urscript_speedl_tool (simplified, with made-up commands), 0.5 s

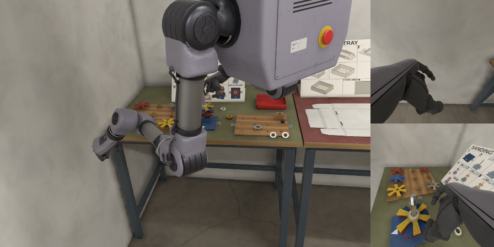R 59 590 1346, -30 91 -28, -61 4 79, 21, tips 15 21 108, 23 71 110, 5 43 71, -12 42 62, -27 39 56. L -363 628 972, -2 92 38, 99 -4 16, 36, tips 15 -12 125, 24 -82 126, 5 -43 74, -11 -40 66, -27 -38 59. Base. Camera 1494, -5 47 88, 100 10 0

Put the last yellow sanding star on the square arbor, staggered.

right: speedl(in_tool([-0.003, 0.001, -0.003, 0.00, 0.00, 0.00]), a=5)
right: rq_move(199)
right: set_thumb([0.000, 0.000, 0.000])
right: set_index([0.000, 0.000, 0.000])
right: set_middle([0.000, 0.000, 0.003])
right: set_ring([0.000, -0.002, 0.006])
right: set_little([0.000, -0.001, 0.003])
left: speedl(in_tool([0.066, -0.046, 0.056, -0.21, 0.01, 0.49]), a=5)
left: rq_move(159)
left: set_thumb([0.000, 0.000, 0.000])
left: set_index([0.000, 0.000, 0.000])
left: set_middle([0.000, 0.000, 0.000])
left: set_ring([0.000, 0.000, 0.000])
left: set_little([0.000, 0.000, 0.000])
set_base([0.000, 0.000, 0.000])
